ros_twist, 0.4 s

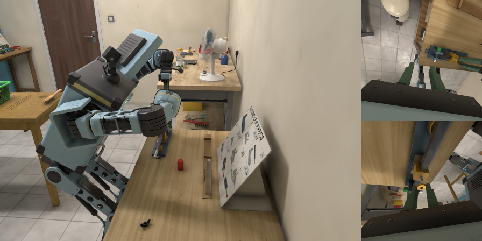R 358 54 116, -24 44 -87, -87 -49 0, 21. L 354 268 209, 0 -19 -98, 0 -98 19, 39. Base. Camera 569 -1184 732, -8 90 -43, 100 9 -1

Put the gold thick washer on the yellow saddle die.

right_twist: {linear: {x: -0.002, y: -0.005, z: -0.028}, angular: {x: -0.09, y: -0.05, z: 0.00}}
right_gripper: {position: 0.016}
left_twist: {linear: {x: 0.000, y: 0.000, z: 0.000}, angular: {x: 0.00, y: 0.00, z: 0.00}}
left_gripper: {position: 0.039}
cmd_vel: {linear: {x: 0.000, y: 0.000}, angular: {z: 0.000}}
